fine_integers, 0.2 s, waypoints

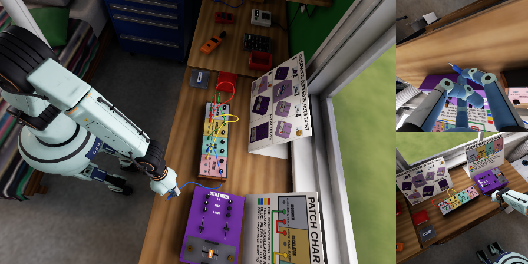R 483 -174 964, 26 -24 -94, 74 67 3, 13, tips 0 27 99, 7 4 146, -7 4 146. Base. Camera 555 -274 1759, -1 43 -90, 98 17 6
48326,-17404,96391,11369,25570,-1690,1320,0,2741,9907,692,406,14589,-731,408,14591,0,0,0

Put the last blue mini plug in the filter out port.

50093,-14471,98014,12315,22530,1321,0,0,2731,9998,-337,275,14059,309,287,14060,59,16,-1
